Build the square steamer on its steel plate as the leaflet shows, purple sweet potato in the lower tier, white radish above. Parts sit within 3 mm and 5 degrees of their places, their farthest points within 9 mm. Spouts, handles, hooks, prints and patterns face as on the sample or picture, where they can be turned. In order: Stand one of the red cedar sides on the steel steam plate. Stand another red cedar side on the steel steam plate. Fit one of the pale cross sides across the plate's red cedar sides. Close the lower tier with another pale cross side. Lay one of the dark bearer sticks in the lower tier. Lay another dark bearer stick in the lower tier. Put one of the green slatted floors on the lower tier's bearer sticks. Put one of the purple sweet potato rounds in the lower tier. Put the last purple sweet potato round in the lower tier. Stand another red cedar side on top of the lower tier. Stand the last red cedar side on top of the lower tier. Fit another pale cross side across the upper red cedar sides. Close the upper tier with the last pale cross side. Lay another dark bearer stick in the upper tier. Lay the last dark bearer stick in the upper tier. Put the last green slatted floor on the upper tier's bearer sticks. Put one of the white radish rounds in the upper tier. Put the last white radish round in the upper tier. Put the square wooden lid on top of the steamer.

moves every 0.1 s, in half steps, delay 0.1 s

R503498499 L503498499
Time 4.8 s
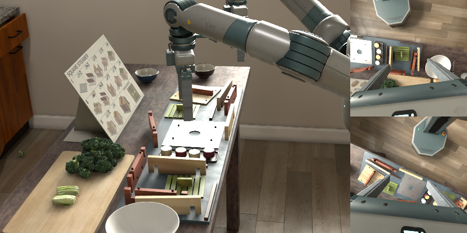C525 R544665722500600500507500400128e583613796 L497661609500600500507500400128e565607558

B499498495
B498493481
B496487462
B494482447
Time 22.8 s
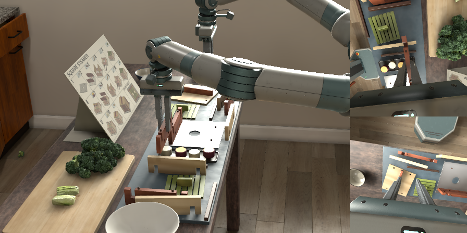C525 R522697777500600500479500402049e598627816 L484705668499600499402499520012e533635599

L593522587e493500543
L593522587e492502548
L593522587e492502555
L592522586e493502560
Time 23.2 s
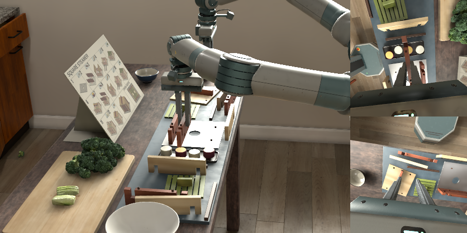C525 R522697777500600500479500402049e598627816 L499709683499600499402500520012e532634606

L590522585e495502564
L585522581e496504567
L576522570e497504561
L563522557501502498500
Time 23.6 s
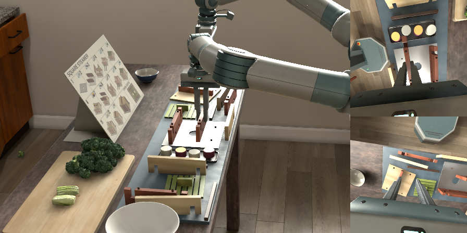C525 R522697777500600500479500402049e598627816 L515714698500600499402500521012e532634617

L541526535
L520528516
L508520503
hold
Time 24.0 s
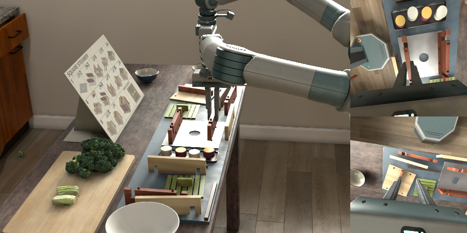C525 R522697777500600500479500402049e598627815 L521718705500600499402500521012e531636622

hold
hold
hold
hold
L499498497
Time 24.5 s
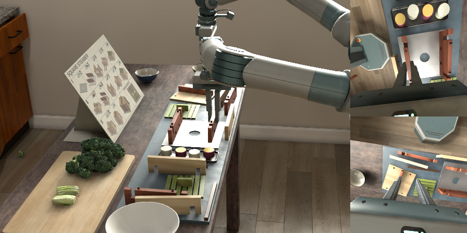C525 R522697777500600500479500402049e598627816 L521719705500600500402500521012e531636621

hold
L501498496
hold
hold
hold
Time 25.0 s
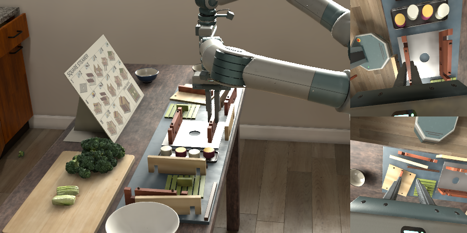C525 R522697777500600500479500402049e598627816 L521719704500600500402500521012e531636621

L501498498
L501500498
L501502498
L501506498
L501510498
L501512498
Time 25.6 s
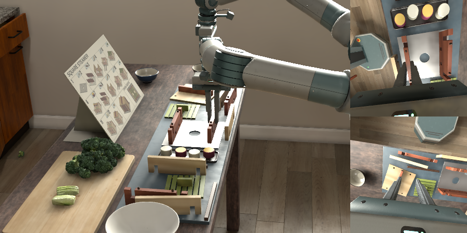C525 R522697777500600500479500402049e598627816 L521720704500600500402500521012e531637621

L501512498
L502512497
L502510497
hold
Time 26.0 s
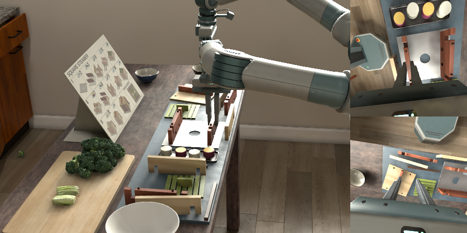C525 R522697777500600500479500402049e598627816 L521723704500600500402500521012e530639622

hold
L501500498500500500510
hold
hold
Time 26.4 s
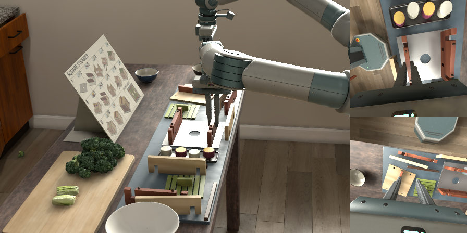C525 R522697777500600500479500402049e598627816 L521723704500600500402500521022e530639622

hold
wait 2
R502496497500516500500 L502478497
R501496498500532500500 L502458497
R501494498500544500500 L501434498e509464497
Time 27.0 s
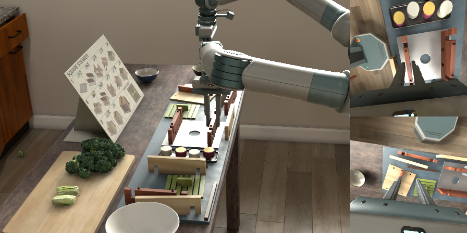C525 R522697777500600500475500403049e598627815 L521722704500600500402500521022e531638621

R502494497500546500500 L506422502e512458503
R502494497500546500500 L522416515e515452513
R502494497500548500500 L543424529500500500503
R501494498500548500500e497488491 L562456544
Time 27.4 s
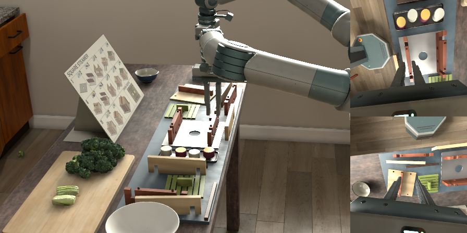C525 R522697777500600500449500414049e598626815 L523709706500600500402500521024e533629623

R503496499500548500500 L572494551
R503496499500546500500 L565526546
R501494498500546500500 L551542535
R501494496502546501500 L529546517
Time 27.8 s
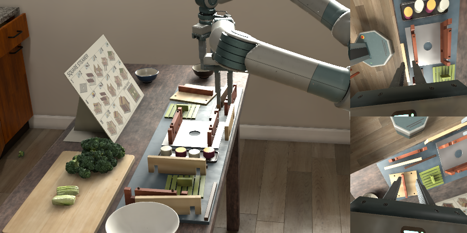C525 R522696777500600500427500432049e598624814 L534708714500600499402500521025e534629631

R501494496502546501500 L515542506
R502494497500546500500 L506526499
R502494497500546500500e497490493
R504494498500548500500 L501502498
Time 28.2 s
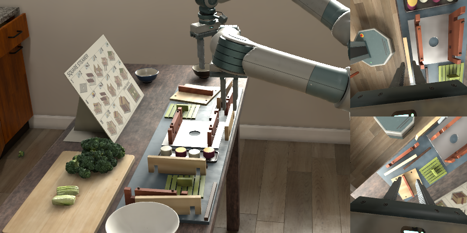C525 R522696777500600500411500455049e598622813 L536714716500600499402500521025e533632633

R502494497500548500500
R502494497500548500500
R501496498500546500500
R501496498500546500500e497488491
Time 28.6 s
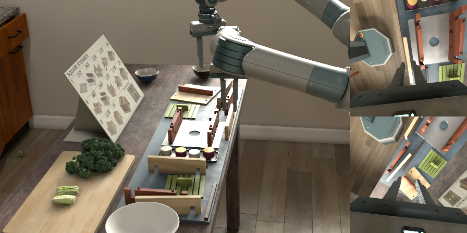C525 R522695777500600500402500483049e599620813 L536715716500600500402500521025e533632633

R502496497500546500500
R502494497502546501500
R502494497502546501500
R501494498500546500500
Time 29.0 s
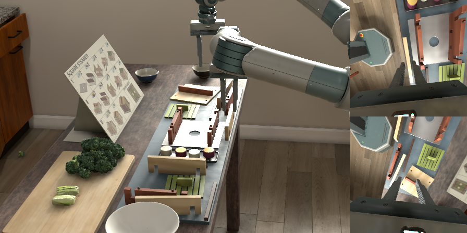C525 R522695777500600500401500511049e599618811 L536715716500600500402500521025e533632633

R501496498500548500500
R501498498500548500500
R502500497500546500500
R502500497500546500500
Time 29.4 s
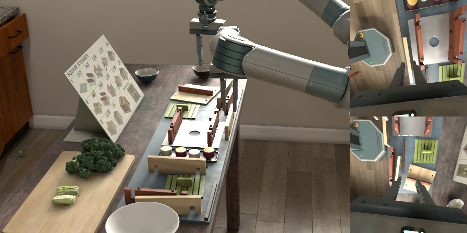C525 R522695777500600500408500539049e599617811 L536715716500600500402500521025e533632633

R502500497500546500500e494510501
R502500497502548501500
R502502497502546501500
R502500497500546500500
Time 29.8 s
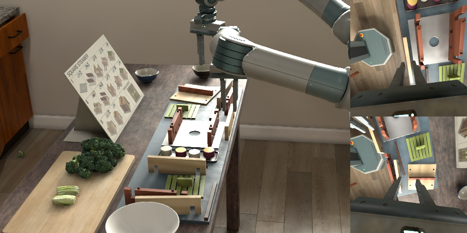C525 R522695777500600500422500563049e599617811 L536715716500600500402500521025e533632633

R502500497500546500500
R501500498500548500500
R501500498500548500500e494508501
R501500498500546500500e494516506
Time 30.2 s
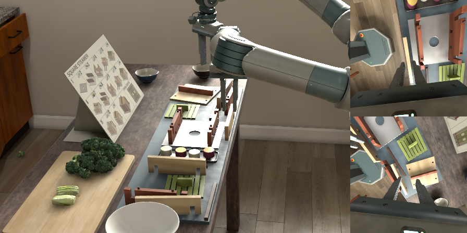C525 R522696777500600500443500582049e599616810 L536715716500600500402500521025e533632633

R501502498500546500500
R504502498502546501500
R502500497502546501500
R502500497500546500500
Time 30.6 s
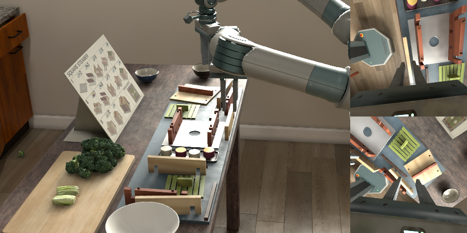C525 R522696777500600500469500595049e599617811 L536715716500600500402500521025e533632633

R502500497500548500500
R501500498500548500500
R501500498500544500500e493514503
R501498498500530500500
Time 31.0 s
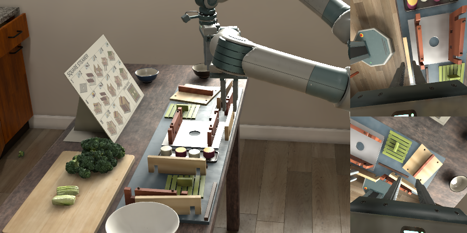C525 R522697777500600500497500600049e599617811 L536715716500600500402500521025e533632633

hold
hold
R502498497
hold
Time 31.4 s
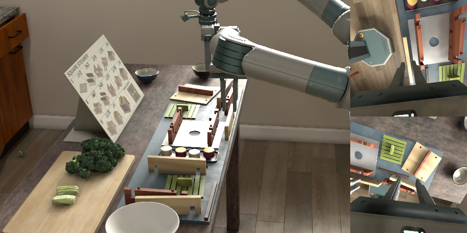C525 R522697777500600500507500600049e599618811 L536715716500600500402500521025e533632633

R502498497502502501500
R502500497502516501500
R502500497500528500500
R501498498500526500500
R501498498500516500500
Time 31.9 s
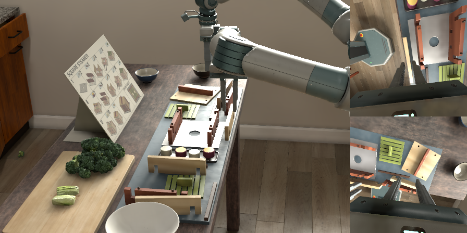C525 R522697777500600500518500598049e599617811 L536715716500600500402500521025e533632633

hold
hold
hold
L501508498
L502518497
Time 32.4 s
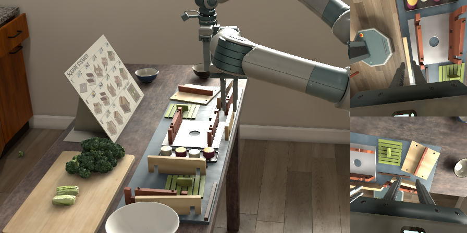C525 R522697777500600500521500598049e599617811 L536715716500600500402500521025e533632633

L502532497e497514505
L502538497e495520504
L501542498e494524506
L501544498
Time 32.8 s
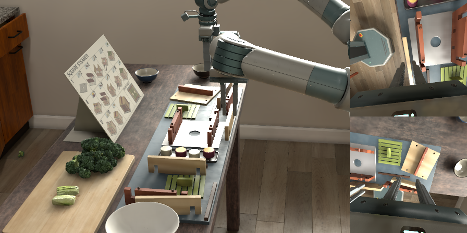C525 R522697777500600500521500598049e599617811 L536720716500600500402500521025e532635633

L501546498502500501500
L504544498
L501536498
L502526497
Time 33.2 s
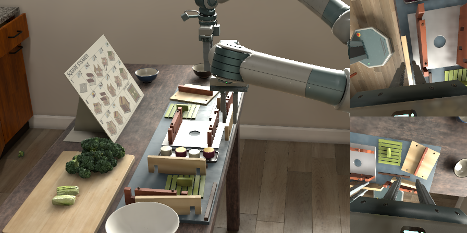C525 R522697777500600500521500598049e599617811 L536728716500600500402500521025e531640634

L501514498
hold
hold
L502498497500500500475
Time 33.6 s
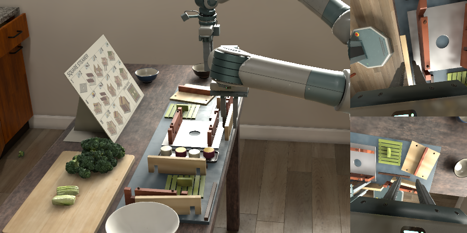C525 R522697777500600500521500598049e599617811 L536731716500600500402500521025e531641634

hold
hold
hold
hold
hold
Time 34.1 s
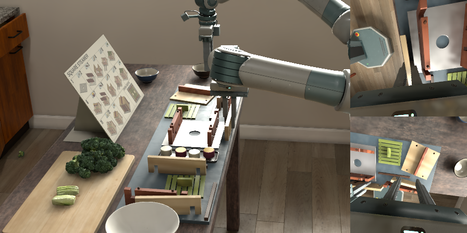C525 R522697777500600500521500598049e599617811 L536731716500600500402500521013e531641634

L501480498
R502498494500502500500 L501458498
R498500477498512496500 L501428498e509462494
R496504456497524491500 L501412496500502500500e513450492
R493508439496536485500 L491408489500514500500
